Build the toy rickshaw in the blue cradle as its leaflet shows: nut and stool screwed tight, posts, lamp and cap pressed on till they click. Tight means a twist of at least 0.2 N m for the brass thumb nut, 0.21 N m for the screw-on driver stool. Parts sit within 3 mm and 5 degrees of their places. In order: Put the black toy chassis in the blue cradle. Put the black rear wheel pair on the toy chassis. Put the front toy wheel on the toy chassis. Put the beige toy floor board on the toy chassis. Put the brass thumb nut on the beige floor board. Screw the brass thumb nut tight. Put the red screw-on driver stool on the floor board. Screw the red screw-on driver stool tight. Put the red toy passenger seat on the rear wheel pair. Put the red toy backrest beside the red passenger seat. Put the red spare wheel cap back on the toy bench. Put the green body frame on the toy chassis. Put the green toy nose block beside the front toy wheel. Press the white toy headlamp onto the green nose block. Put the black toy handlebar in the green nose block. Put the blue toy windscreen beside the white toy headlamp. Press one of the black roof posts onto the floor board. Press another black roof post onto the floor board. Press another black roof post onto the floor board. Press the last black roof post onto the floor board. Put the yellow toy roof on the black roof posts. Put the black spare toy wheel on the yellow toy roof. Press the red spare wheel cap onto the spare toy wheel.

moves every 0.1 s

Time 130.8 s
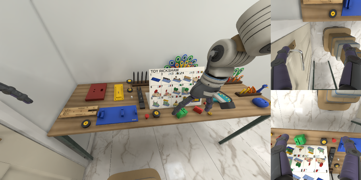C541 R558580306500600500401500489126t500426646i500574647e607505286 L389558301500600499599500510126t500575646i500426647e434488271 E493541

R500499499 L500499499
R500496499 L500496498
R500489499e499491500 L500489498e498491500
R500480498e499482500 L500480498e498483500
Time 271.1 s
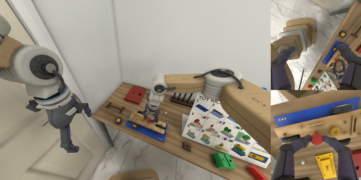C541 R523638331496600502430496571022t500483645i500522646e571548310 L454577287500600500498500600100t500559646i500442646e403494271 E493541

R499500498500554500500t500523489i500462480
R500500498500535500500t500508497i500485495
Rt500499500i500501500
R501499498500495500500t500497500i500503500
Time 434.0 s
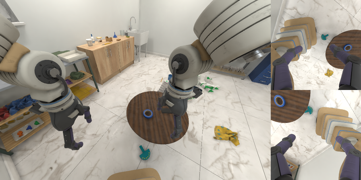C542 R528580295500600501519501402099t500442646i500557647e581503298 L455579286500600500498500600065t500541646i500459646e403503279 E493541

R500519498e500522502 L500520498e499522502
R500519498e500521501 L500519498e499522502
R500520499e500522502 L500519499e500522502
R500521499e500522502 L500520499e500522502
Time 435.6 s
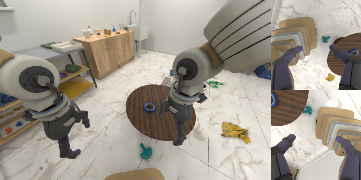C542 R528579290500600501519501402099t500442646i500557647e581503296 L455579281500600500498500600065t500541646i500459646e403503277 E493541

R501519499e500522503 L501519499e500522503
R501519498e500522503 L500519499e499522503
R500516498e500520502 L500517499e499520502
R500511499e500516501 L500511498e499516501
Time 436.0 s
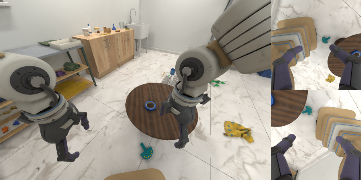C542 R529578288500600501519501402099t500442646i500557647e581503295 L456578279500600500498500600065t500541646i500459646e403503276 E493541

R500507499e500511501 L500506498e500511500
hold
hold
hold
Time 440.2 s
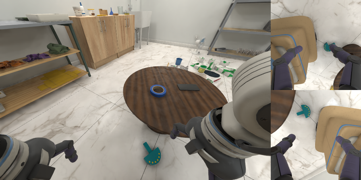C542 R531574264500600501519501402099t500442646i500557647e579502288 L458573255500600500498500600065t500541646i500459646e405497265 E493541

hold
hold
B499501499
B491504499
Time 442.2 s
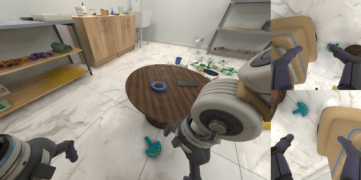C542 R530589270501600500520500402108t500437646i500561647e578504289 L458574255500600500498500600065t500541646i500459646e405497265 E493541

R499549498e467469481
R501545498e464481488
R502545499502497501500
R501550500503491500500
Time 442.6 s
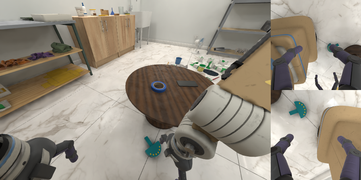C542 R531609270501600501521501402108t500437646i500562647e564499287 L458574255500600500498500600065t500541646i500459646e405497265 E493541

R499551503506482498500
R498553507509473495500
R498552511511467492500e459564510
R498552512512463490500e469574509
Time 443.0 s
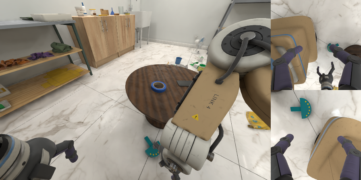C542 R530631273506599512552507415108t500437646i500562647e548521294 L458574255500600500498500600065t500541646i500459646e405497265 E493541

R497552512512462489500e474576502
R498551513511464487500e478571493
R499551515509469488500e490566491
R502550517507476490500e504559492
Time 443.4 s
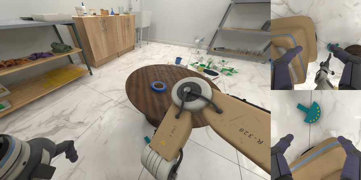C542 R530652280512595529587504452108t500437646i500562647e540550293 L458574255500600500498500600065t500541646i500459646e405497265 E493541

R505550520505485494500e521555495
R507548521e534549497
R509548523501498500500e541546496
R509547524e540540492
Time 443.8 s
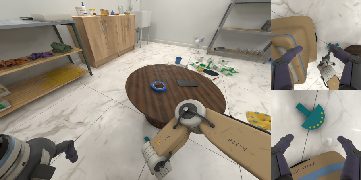C542 R532673288514593534593499464108t500437646i500562647e550570291 L458574255500600500498500600065t500541646i500459646e405497265 E493541

R510546525e535537488
R510544524501500501500e528533485
R508535519e519526486
R505525513e513519488
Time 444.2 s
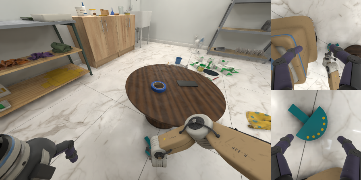C542 R536691297515593534593498464108t500437646i500562647e561583285 L458574255500600500498500600065t500541646i500459646e405497265 E493541

R503513508e508511493
Re505505497
hold
hold
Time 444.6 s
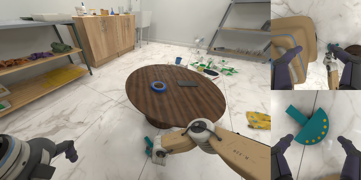C542 R536695299514593535593500464108t500437646i500562647e563586283 L458574255500600500498500600065t500541646i500459646e405497265 E493541

R500500500
R500502502
R501506503t500499500i500501500e501506495
R502511506e502510491
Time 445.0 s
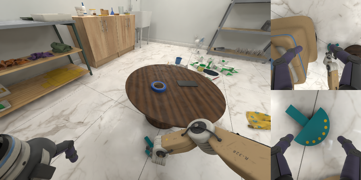C542 R536696300514593535593500464108t500437646i500562647e563587282 L458574255500600500498500600065t500541646i500459646e405497265 E493541

R504516509t500499500i500502500e500513489
R504519510e495513488
R504519509
R503516507
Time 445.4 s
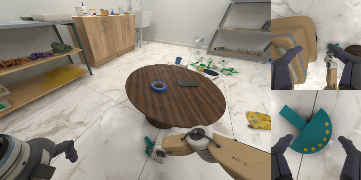C542 R538704304514593534593500464111t500436646i500564647e562592278 L458574255500600500498500600065t500541646i500459646e405497265 E493541

R502514506
R501512504e493511486
R501510501e495511485
R501507500501500500500
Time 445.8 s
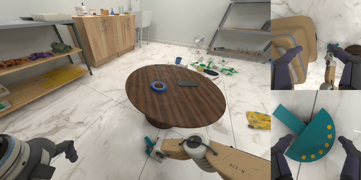C542 R539710306514593534593500464111t500436646i500564647e558596272 L458574255500600500498500600065t500541646i500459646e405497265 E493541

R501503501
R500501500
hold
hold
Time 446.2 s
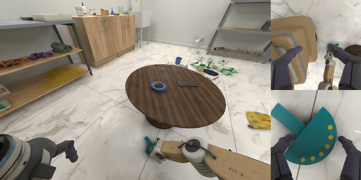C542 R539712306514593535593500464111t500436646i500564647e557598270 L458574255500600500498500600065t500541646i500459646e405497265 E493541

Rt500506500i500496500
hold
Ri500496500
Rt500502500i500496500
Ri500496500
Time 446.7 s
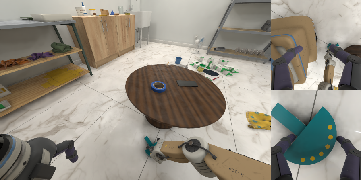C542 R539712306514593535593500464099t500442646i500558647e557598270 L458574255500600500498500600065t500541646i500459646e405497265 E493541

Rt500501500i500496500
Rt500502500i500496500
Rt500503500i500496500
Rt500503500i500495500
Rt500503500i500495500
Rt500503500i500495500
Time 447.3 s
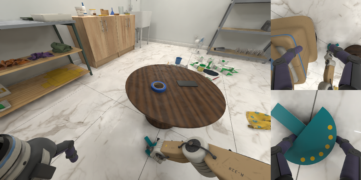C542 R539712306514593535593500464090t500446646i500552647e557598270 L458574255500600500498500600065t500541646i500459646e405497265 E493541

Rt500498500i500495500
Rt500504500i500491500
Rt500517500i500475498
Rt500529498i500460493
Rt500530497i500457491
Rt500530496i500455489
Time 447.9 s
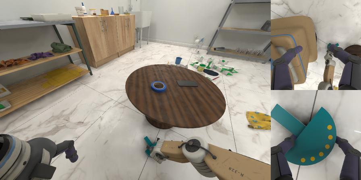C542 R539712306514593535593500464083t500450646i500549646e557597270 L458574255500600500498500600065t500541646i500459646e405497265 E493541

hold
Rt500529497
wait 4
R501498501
hold
hold
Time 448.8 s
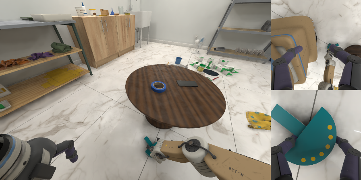C542 R539711306514593535593500464083t500450646i500549646e557597271 L458574255500600500498500600065t500541646i500459646e405497265 E493541

hold
R500496499
R500493498
R499490497
R498487497
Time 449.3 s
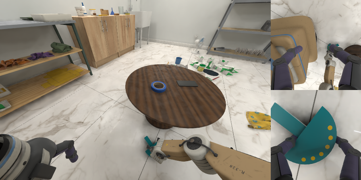C542 R539710306514593535593500464082t500450646i500549646e559596273 L458574255500600500498500600065t500541646i500459646e405497265 E493541

R499485496
R499484496
R499488496
R498491498
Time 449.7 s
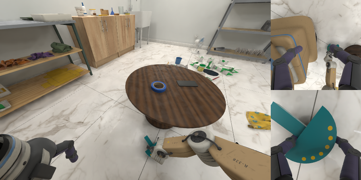C542 R538705304513593535593500464082t500450646i500549646e563593277 L458574255500600500498500600065t500541646i500459646e405497265 E493541

R500495498
hold
hold
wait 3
R499498500
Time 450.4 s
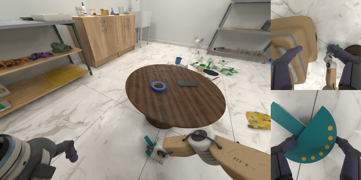C542 R538704304514593535593500464082t500450646i500549646e564593277 L458574255500600500498500600065t500541646i500459646e405497265 E493541

hold
hold
hold
R500494497t500535494i500446484
R499489495t500537493i500444482
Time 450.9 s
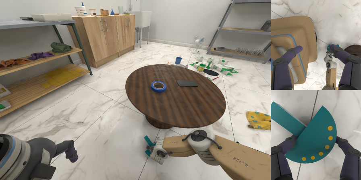C542 R538703303514593535593500464082t500451646i500549646e564593277 L458574255500600500498500600065t500541646i500459646e405497265 E493541

R497481492i500443482
R496474489t500537493
R495469485i500443481
R494466484
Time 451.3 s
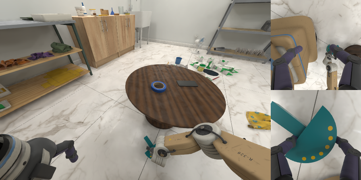C542 R536694299513593535593500464081t500451646i500549646e568589281 L458574255500600500498500600065t500541646i500459646e405497265 E493541

R493462481
R493460480
R492458479e495499502
R490458479499500500500e476485511
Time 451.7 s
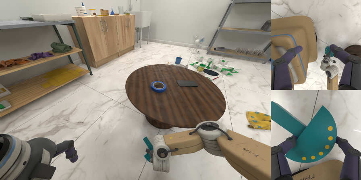C542 R533679291513593535593501464081t500451646i500548646e571588282 L458574255500600500498500600065t500541646i500459646e405497265 E493541

R489457479e452460525
R492458480500501499500e439444526
R497456481499502498500e444441519
R498454481497503499500e457444511
